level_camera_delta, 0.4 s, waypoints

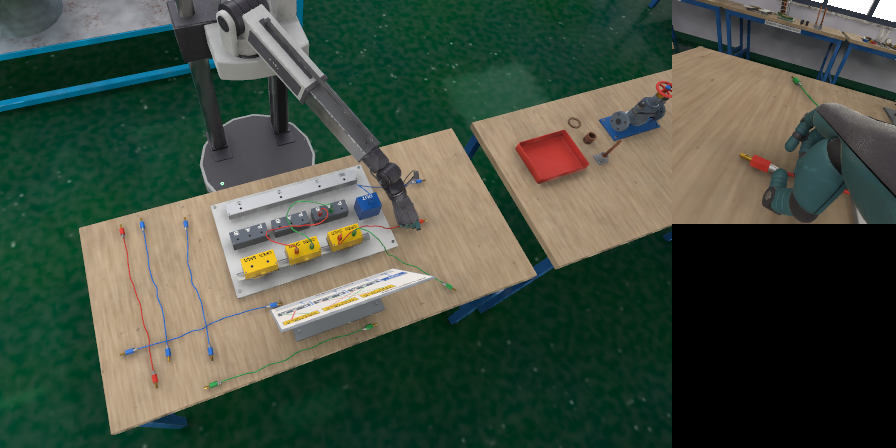R 427 1451 727, 43 90 8, 26 -4 -96, 9, tips 18 28 104, 18 68 105, 6 36 87, -9 31 79, -18 32 70. Base. Camera 2276, 8 90 43, 100 -9 0

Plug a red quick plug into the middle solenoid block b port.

R520520507500495500501t500500499i500500500m500500500r500500500l500500500 B500500500
